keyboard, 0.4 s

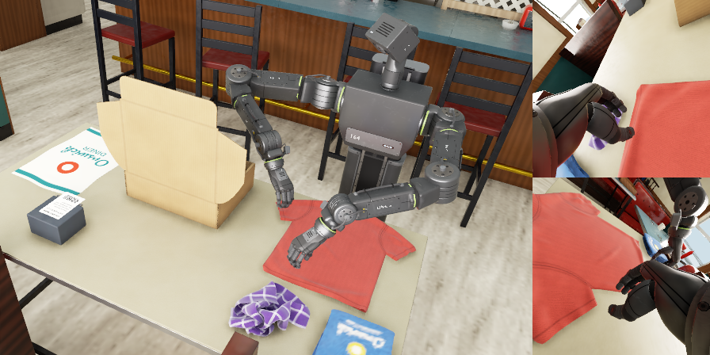R 142 945 1215, 0 100 -1, 57 0 -82, 28, tips 12 19 104, 17 60 105, 3 60 105, -10 60 102, -24 62 91. L 187 958 965, 1 100 1, 94 -1 35, 27, tips 13 -19 104, 18 -59 105, 3 -59 105, -10 -60 103, -23 -61 92. Base. Camera 1031, 5 58 82, 100 -9 0

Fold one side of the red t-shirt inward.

R> d4 f26 w48 q14 L> a47 f16 w19 e9
